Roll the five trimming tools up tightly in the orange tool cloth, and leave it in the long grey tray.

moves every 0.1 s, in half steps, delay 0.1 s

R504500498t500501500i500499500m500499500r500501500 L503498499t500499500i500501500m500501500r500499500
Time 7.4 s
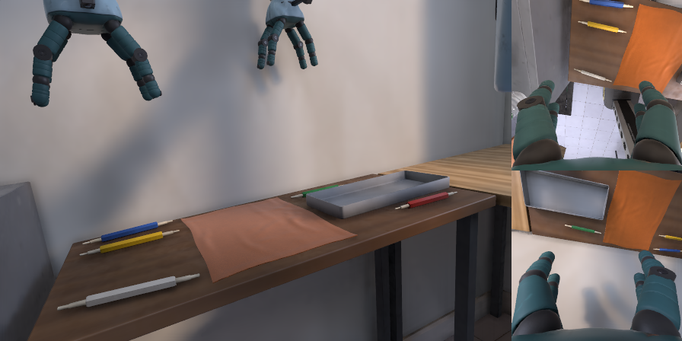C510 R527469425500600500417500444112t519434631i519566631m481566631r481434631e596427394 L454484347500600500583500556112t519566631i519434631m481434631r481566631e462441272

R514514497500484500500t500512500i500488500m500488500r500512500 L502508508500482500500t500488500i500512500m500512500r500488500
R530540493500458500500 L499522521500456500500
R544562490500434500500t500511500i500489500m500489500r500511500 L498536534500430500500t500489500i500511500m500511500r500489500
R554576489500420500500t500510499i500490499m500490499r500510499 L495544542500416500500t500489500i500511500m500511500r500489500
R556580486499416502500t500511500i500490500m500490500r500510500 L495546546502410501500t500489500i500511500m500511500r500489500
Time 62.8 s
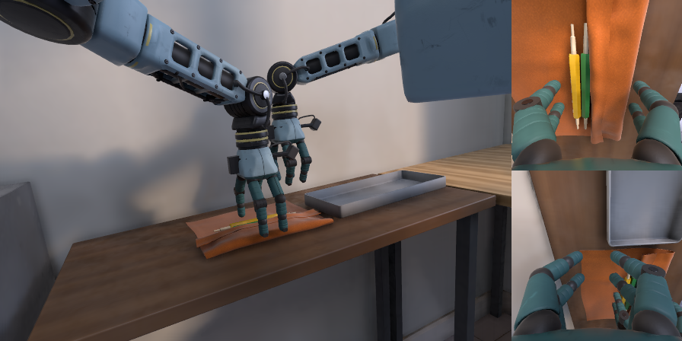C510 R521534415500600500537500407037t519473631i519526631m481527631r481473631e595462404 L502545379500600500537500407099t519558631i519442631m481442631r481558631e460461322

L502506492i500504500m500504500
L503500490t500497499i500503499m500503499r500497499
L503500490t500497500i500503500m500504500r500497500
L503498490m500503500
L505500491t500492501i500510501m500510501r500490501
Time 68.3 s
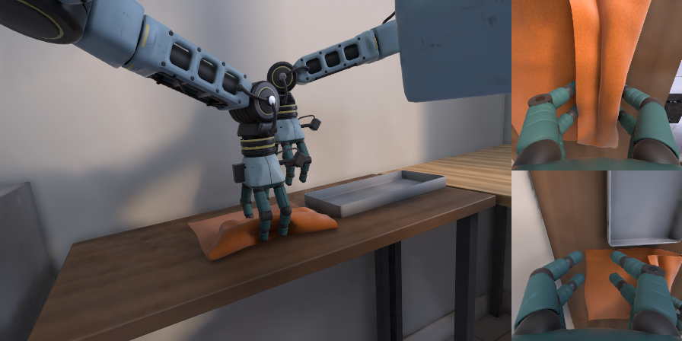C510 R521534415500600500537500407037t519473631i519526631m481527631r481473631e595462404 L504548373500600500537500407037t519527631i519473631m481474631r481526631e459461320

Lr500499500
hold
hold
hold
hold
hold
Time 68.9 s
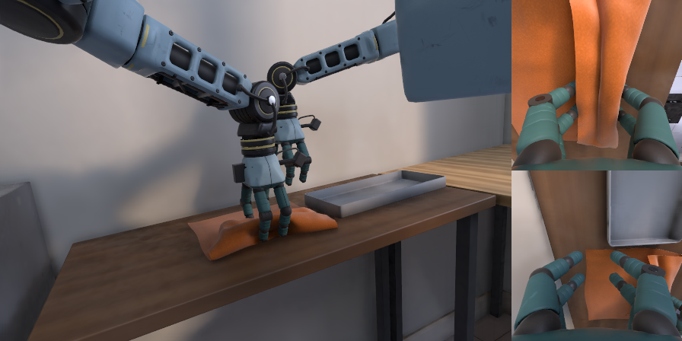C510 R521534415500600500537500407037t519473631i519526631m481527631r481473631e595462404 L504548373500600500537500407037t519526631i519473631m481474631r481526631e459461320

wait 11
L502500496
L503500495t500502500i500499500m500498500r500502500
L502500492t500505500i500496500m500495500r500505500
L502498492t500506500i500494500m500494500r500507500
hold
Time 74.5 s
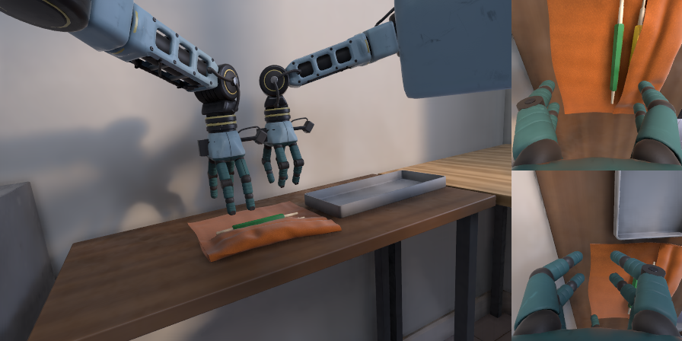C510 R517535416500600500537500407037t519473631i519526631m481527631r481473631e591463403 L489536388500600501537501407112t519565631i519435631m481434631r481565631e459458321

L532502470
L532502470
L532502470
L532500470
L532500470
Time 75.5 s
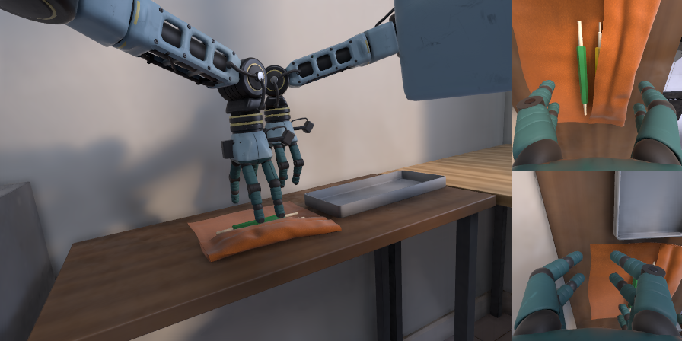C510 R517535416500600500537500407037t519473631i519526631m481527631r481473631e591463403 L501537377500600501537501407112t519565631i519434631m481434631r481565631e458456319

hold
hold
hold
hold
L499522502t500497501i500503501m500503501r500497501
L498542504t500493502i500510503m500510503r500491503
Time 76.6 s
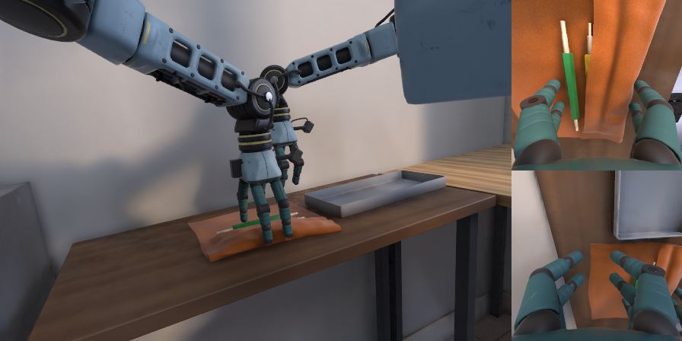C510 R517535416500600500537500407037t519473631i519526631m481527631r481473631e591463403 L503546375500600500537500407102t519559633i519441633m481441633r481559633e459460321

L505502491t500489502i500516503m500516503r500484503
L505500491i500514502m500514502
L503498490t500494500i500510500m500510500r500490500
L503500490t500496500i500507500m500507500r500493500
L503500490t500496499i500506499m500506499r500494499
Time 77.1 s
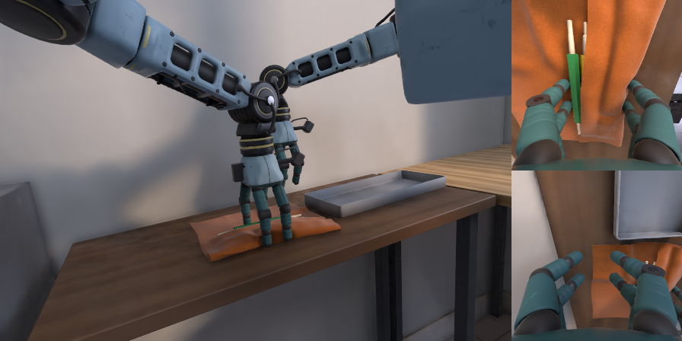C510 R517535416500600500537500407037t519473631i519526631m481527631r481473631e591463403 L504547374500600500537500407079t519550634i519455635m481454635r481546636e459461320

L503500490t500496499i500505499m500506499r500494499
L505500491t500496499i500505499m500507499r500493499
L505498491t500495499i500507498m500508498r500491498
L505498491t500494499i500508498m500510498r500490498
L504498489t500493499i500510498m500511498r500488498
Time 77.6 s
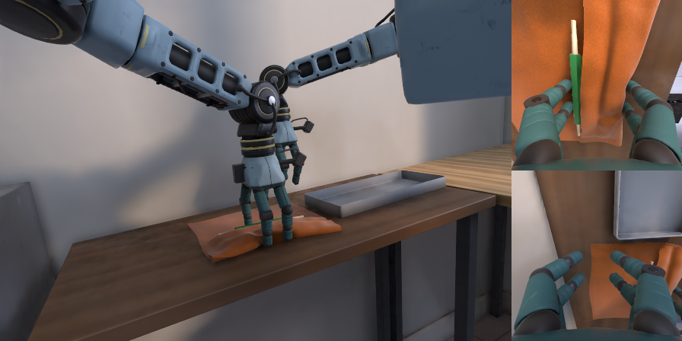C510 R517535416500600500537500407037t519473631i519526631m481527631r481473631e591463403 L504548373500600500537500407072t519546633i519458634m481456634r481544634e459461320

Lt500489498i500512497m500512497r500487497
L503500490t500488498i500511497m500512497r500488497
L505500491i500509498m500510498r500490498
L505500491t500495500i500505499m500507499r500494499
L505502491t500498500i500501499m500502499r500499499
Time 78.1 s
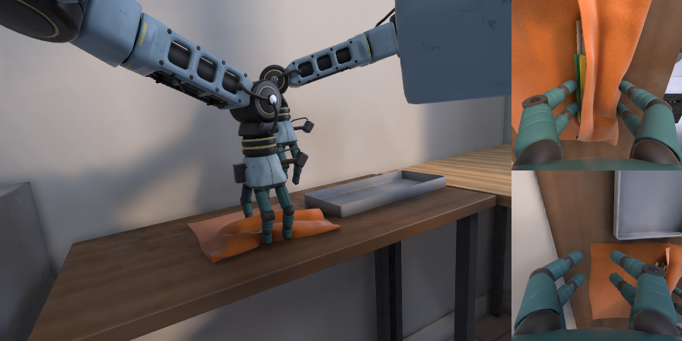C510 R517535416500600500537500407037t519473631i519526631m481527631r481473631e591463403 L505547371500600500537500407055t519537631i519465631m481464631r481535631e458460319

L505502491t500501501i500498500m500499500r500502500
L505500491t500501500i500498500m500498500r500502500
L503498490
L503498490
L503498490t500495499i500507499m500507499r500493499
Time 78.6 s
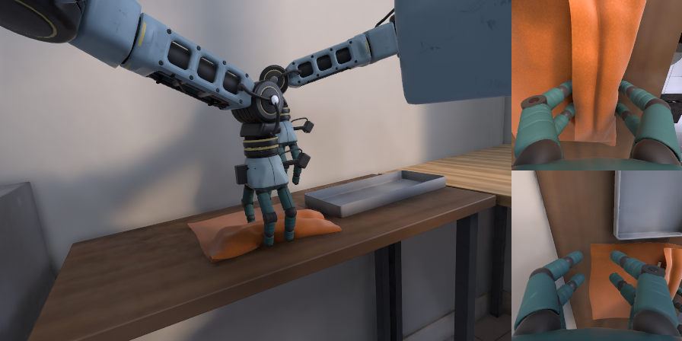C510 R517535416500600500537500407037t519473631i519526631m481527631r481473631e591463403 L506548370500600500537500407055t519536631i519465631m481465631r481535631e458461319

L505498491t500491499i500514498m500514498r500486498
Lt500488498i500519496m500519496r500481496
Lt500490499m500515497r500485497
Lt500496500i500507499m500508499r500493499
Lt500505501i500495501m500495501r500505501
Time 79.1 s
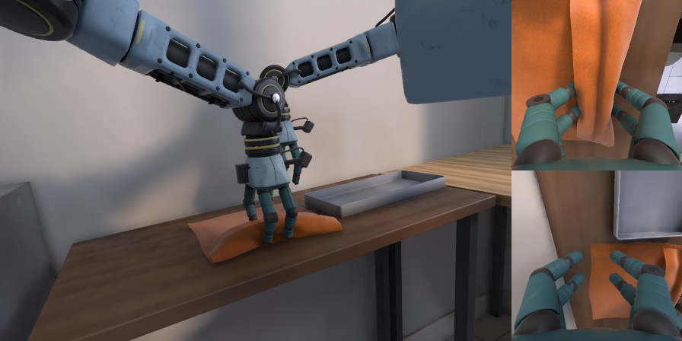C510 R517535416500600500537500407037t519473631i519526631m481527631r481473631e591463403 L506547368500600500537500407034t519527630i519476629m481475629r481525629e457460318

Lt500511501i500487502m500488502r500513502
L499506497t500511501i500485502m500486502r500514502
Li500490501m500489501r500510501
Lt500502500m500495500
Lr500501500
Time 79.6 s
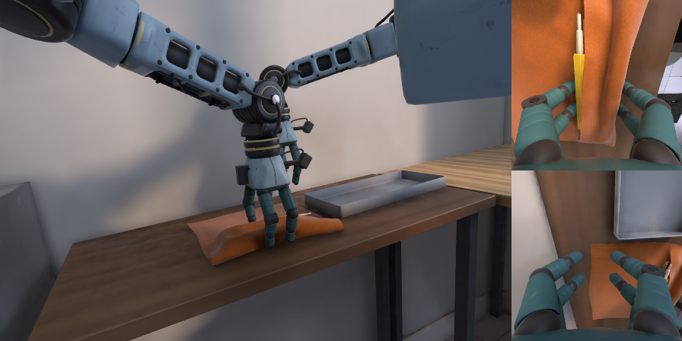C510 R517535416500600500537500407037t519473631i519526631m481527631r481473631e591463403 L506548368500600500537500407053t519536631i519466631m481466631r481534631e458460319

L501494498
L501476498
L501452498m500501500
L501434498
L502430496
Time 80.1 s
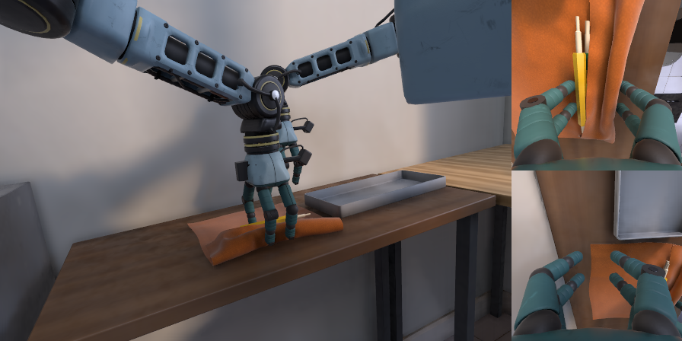C510 R517535416500600500537500407037t519473631i519526631m481527631r481473631e591463403 L506545368500600500537500407057t519536631i519464631m481463631r481537631e457459318

L503446499
hold
hold
hold
hold
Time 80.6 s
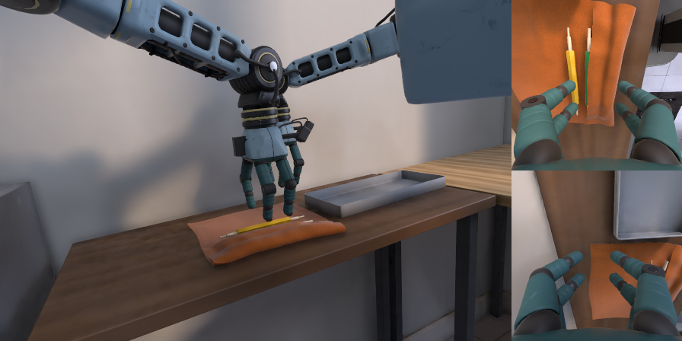C510 R517535416500600500537500407037t519473631i519526631m481527631r481473631e591463403 L506536368500600500537500407057t519536631i519463631m481464631r481536631e456455316

L500502500t500506500i500494500m500494500r500506500
L500506500t500518500i500482500m500482500r500518500
L499508502t500521500i500479500m500479500r500521500
L499508502
L499508502
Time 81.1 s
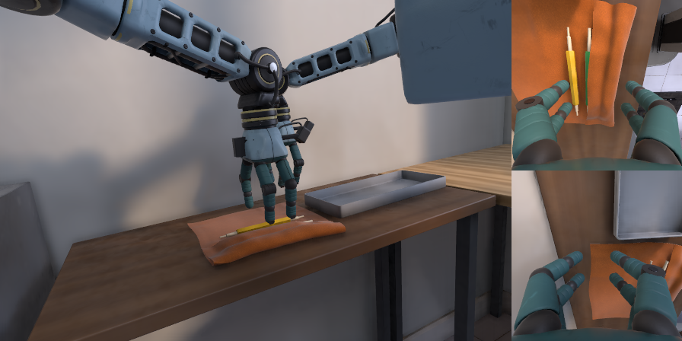C510 R517535416500600500537500407037t519473631i519526631m481527631r481473631e591463403 L506536368500600500537500407084t519551631i519450631m481451632r481549632e456455316

L499508502
L501508503
L501508503
L501508503
L499508502
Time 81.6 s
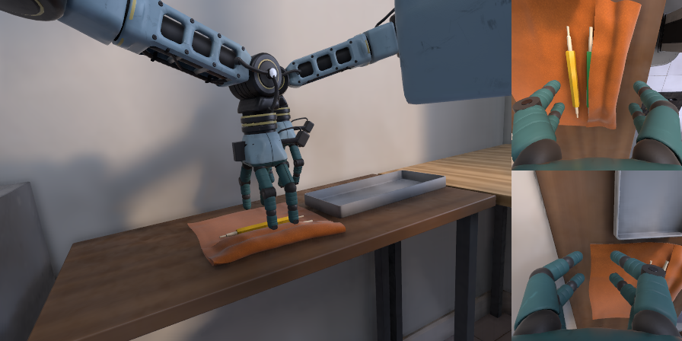C510 R517535416500600500537500407037t519473631i519526631m481527631r481473631e591463403 L506538369500600500537500407100t519558631i519442631m481442631r481558631e457456317

L499510502
L499510502
L499510502
L501508503
L501508503
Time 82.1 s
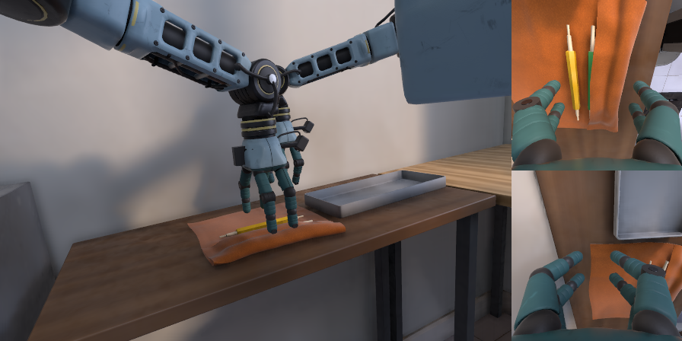C510 R517535416500600500537500407037t519473631i519526631m481527631r481473631e591463403 L505540370500600500537500407100t519558631i519442631m481442631r481558631e457457318

L501510503
L500518500
L501526498
L501532498
L501534498t500499500i500501500m500501500
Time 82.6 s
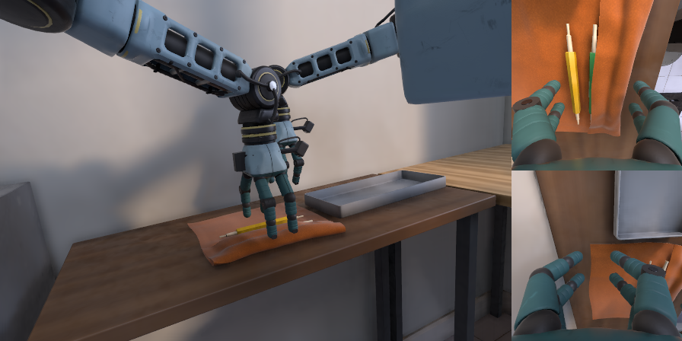C510 R517535416500600500537500407037t519473631i519526631m481527631r481473631e591463403 L505543370500600500537500407100t519558631i519442631m481442631r481558631e457459318

L502524496t500496501i500506501m500506501r500494501
L501514494t500495500i500505500m500505500r500496500
L502504492
L503502490t500498500i500503500m500503500r500498500e503494504
L505500491t500493501i500511501m500511501r500489501e501492503
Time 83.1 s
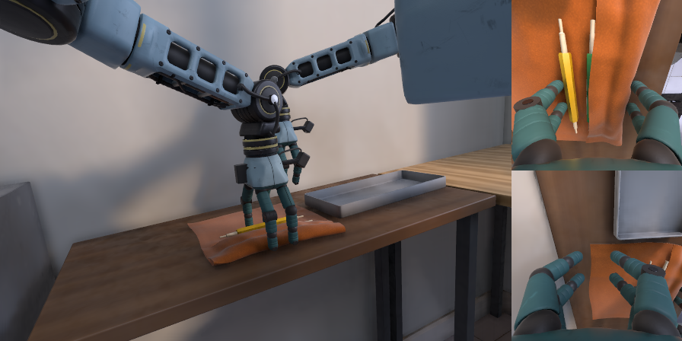C510 R517535416500600500537500407037t519473631i519526631m481527631r481473631e591463403 L506547370500600500537500407091t519554631i519447631m481447631r481554632e458461319

L505500491t500488501i500519501m500518501r500482501e502496501
L504498493t500488500i500518500m500518500r500482500
L504498493t500489499i500515499m500516499r500485499
Li500510499m500511499r500489499
Lt500499500i500499499m500500499r500500499
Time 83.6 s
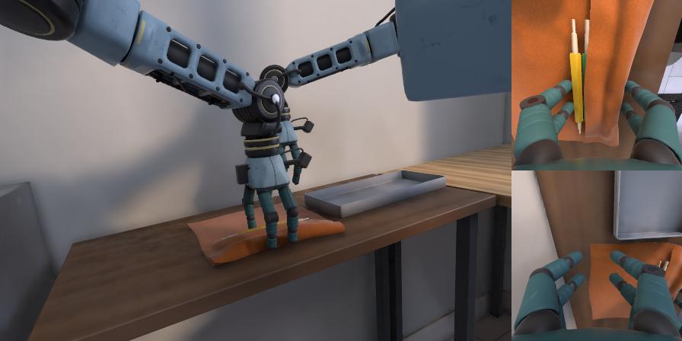C510 R517535416500600500537500407037t519473631i519526631m481527631r481473631e591463403 L506547368500600500537500407069t519544632i519459632m481458632r481544632e458460319

Li500498499m500499499r500501499
L501502498
Lt500499500
Lt500500499r500499500
Lt500495500i500508500m500508500r500492500
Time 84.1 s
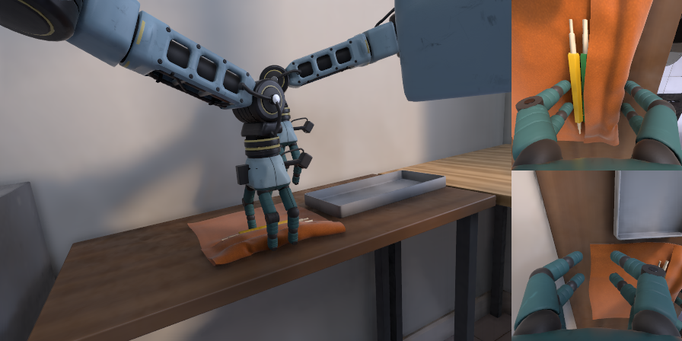C510 R517535416500600500537500407037t519473631i519526631m481527631r481473631e591463403 L506547368500600500537500407072t519545631i519456631m481456631r481545631e458460319

Lt500490499i500515499m500515499r500485499
Lt500488500i500518499m500518499r500482499
Lt500491500i500514499m500514499r500486499
Lt500493500i500510500m500511500r500489500
Li500510500
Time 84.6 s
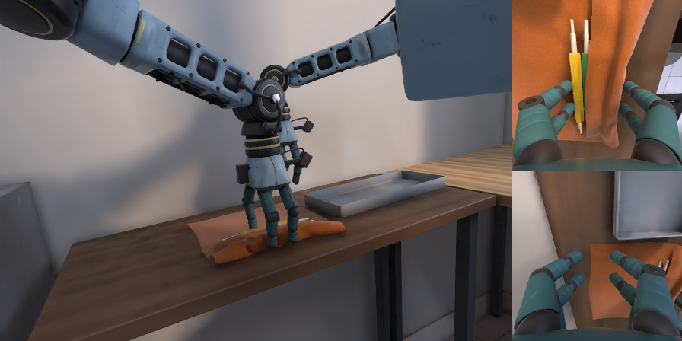C510 R517535416500600500537500407037t519473631i519526631m481527631r481473631e591463403 L506547368500600500537500407066t519542631i519460631m481460631r481541631e458460319

Lt500493500i500510499m500510499r500490500
hold
Lt500493500i500510499m500510499
Lt500493499i500510499m500510499r500491499
Lm500507499
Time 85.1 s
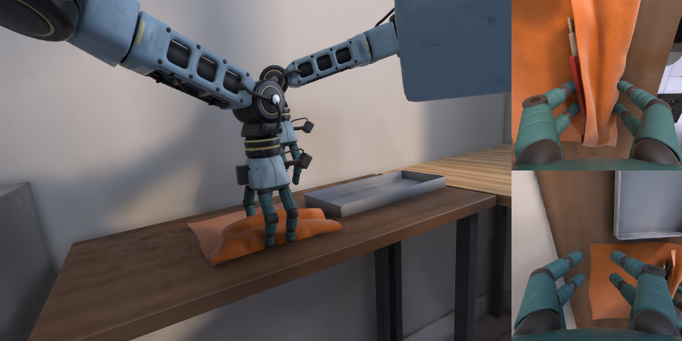C510 R517535416500600500537500407037t519473631i519526631m481527631r481473631e591463403 L506548368500600500537500407050t519535631i519469630m481469630r481532631e458460319

Lt500495500i500505500m500505500r500495500
Li500502500m500503500
Lt500500501i500498501m500499501r500501501
Lt500499500r500500501
Li500499500
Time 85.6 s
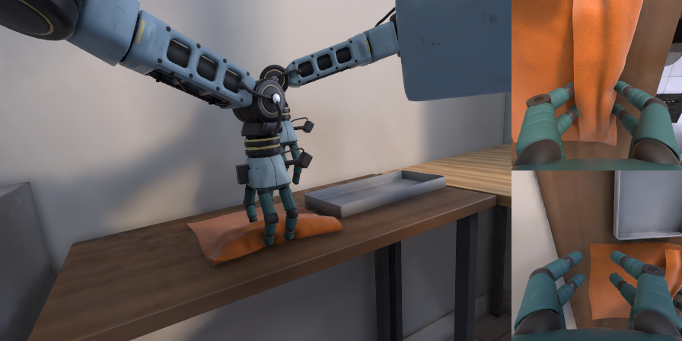C510 R517535416500600500537500407037t519473631i519526631m481527631r481473631e591463403 L506547368500600500537500407041t519531631i519473631m481472631r481529631e458460319

Lr500499500
hold
Lr500499499
Li500501500
Lt500500501i500500501r500500499
Lt500501500i500498500m500498500r500502500
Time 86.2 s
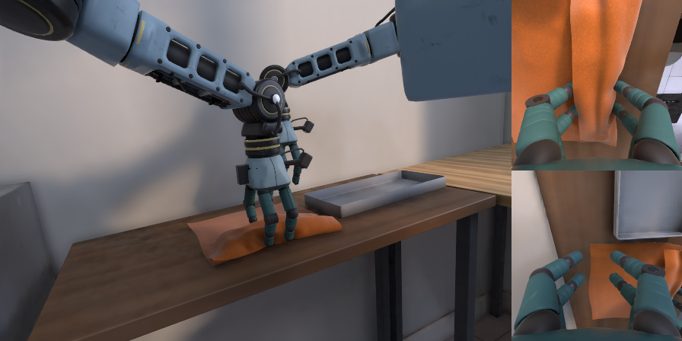C510 R517535416500600500537500407037t519473631i519526631m481527631r481473631e591463403 L506547368500600500537500407043t519530631i519471631m481471631r481530631e458460319

Lt500502500i500496500m500497500r500503500
Lm500497500
hold
hold
hold
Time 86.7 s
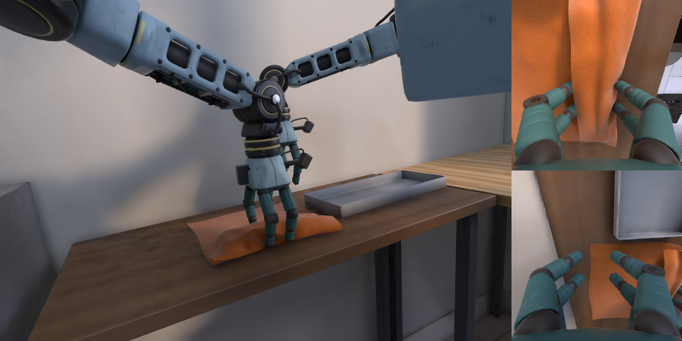C510 R517535416500600500537500407037t519473631i519526631m481527631r481473631e591463403 L506548368500600500537500407048t519532631i519468631m481468631r481532631e458460319

hold
L501494498
L502490496
L502486492
L503486490
L504486489
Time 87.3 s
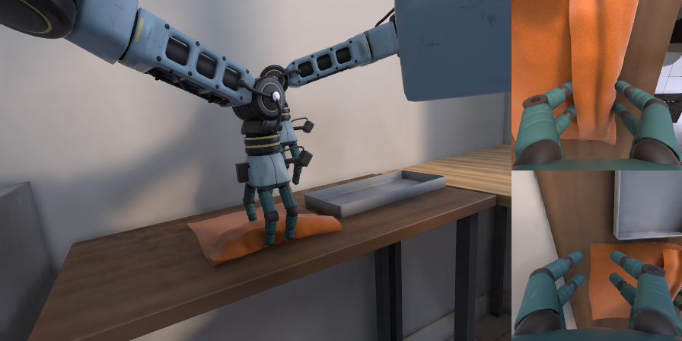C510 R517535416500600500537500407037t519473631i519526631m481527631r481473631e591463403 L506546368500600500537500407049t519532631i519467631m481468631r481532631e457460318

L505488491
L504490493
hold
L500492500
L498490504
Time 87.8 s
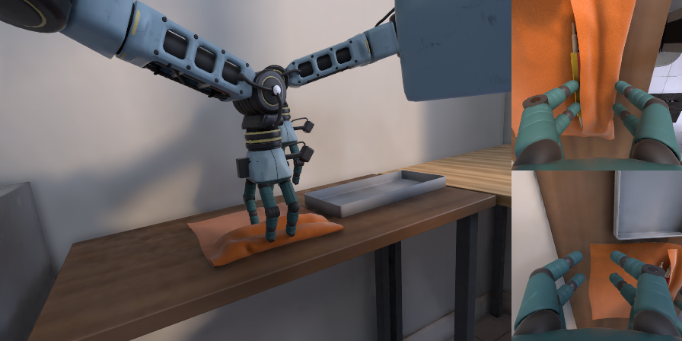C510 R517535416500600500537500407037t519473631i519526631m481527631r481473631e591463403 L507544367500600500537500407049t519532631i519467631m481468631r481532631e457459317

L498482508
L497476510
L497470510
L498468508
L500466504
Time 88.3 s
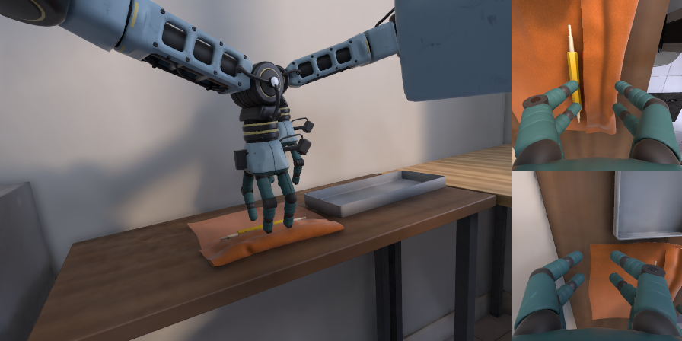C510 R517535416500600500537500407037t519473631i519526631m481527631r481473631e591463403 L506541368500600500537500407049t519532631i519467631m481468631r481532631e457457317

L499466502
hold
L500484500
hold
hold
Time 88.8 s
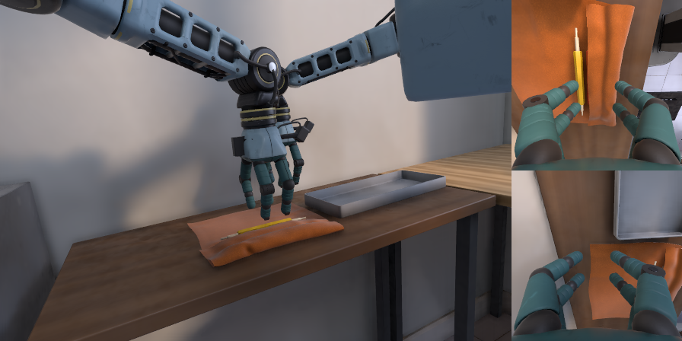C510 R517535416500600500537500407037t519473631i519526631m481527631r481473631e591463403 L506536369500600500537500407049t519532631i519467631m481468631r481532631e456455316

hold
hold
L471500528t500495500i500505500m500505500r500495500
L442502555
L416502579t500495500i500505500m500505500
R498500499 L405502590i500504500m500504500r500496500
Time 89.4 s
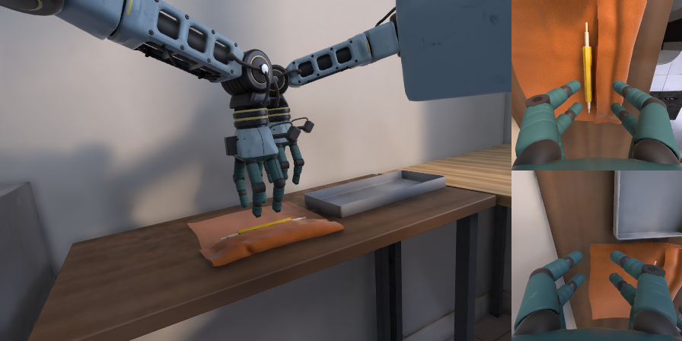C510 R517535416500600500537500407037t519473631i519526631m481527631r481473631e591463403 L503536372500600500537500407043t519529631i519470631m481471631r481530631e456455317

R483500489 L402502592t500494499i500509498m500509498r500491498
R468502480 L403502593t500498499i500503499m500503499r500497499
R454504472 L402502592t500501500i500499500m500499500r500501500
R450504470 L406502588
R462504477 L431500563t500502501
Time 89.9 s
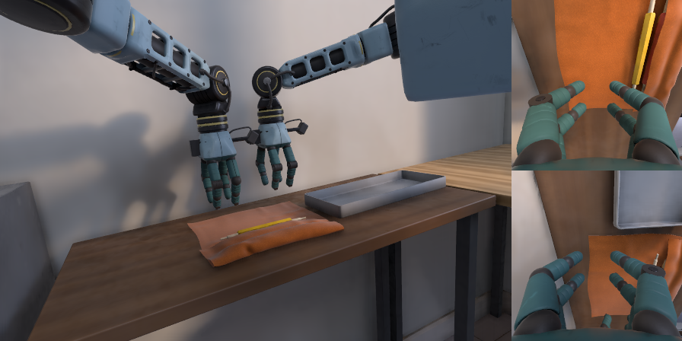C510 R512536414500600500537500407037t519473631i519526631m481527631r481473631e587464401 L482536392501600499537499407034t519526630i519475630m481476630r481525630e459459321

L462500536
hold
R500498496 L498498504
hold
hold
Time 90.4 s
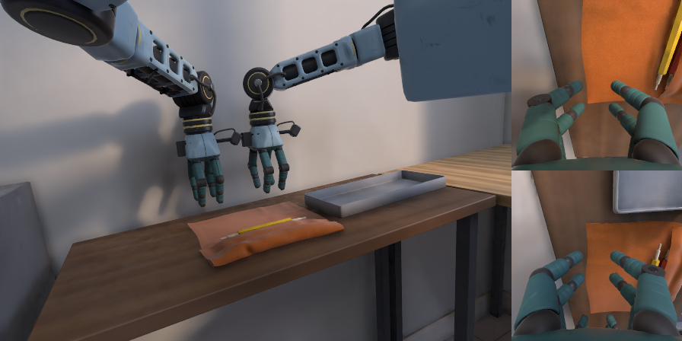C510 R508536411500600500537500407037t519473631i519526631m481527631r481473631e583465399 L475537398500600500537500407037t519527631i519474631m481474631r481526631e463461325

R501520498 L500520500
R501540498 L499540502
R502556496 L501556503
R502558496 L499558502
R504550497 L500550500
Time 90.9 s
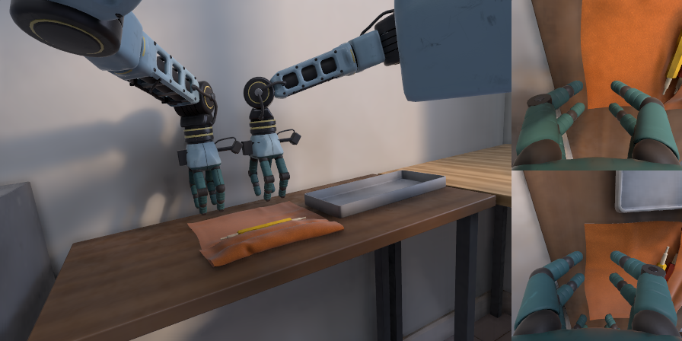C510 R508542411500600500537500407037t519473631i519526631m481527631r481473631e582467398 L475542399500600500537500407037t519527631i519474631m481474631r481526631e464464326

R504540497 L501540498
R503524499
Rt500505500i500495500m500495500r500505500 L501512498t500495500i500504500m500504500r500496500
hold
Rt500505500i500495500m500495500r500505500 Lt500495500i500504500m500504500
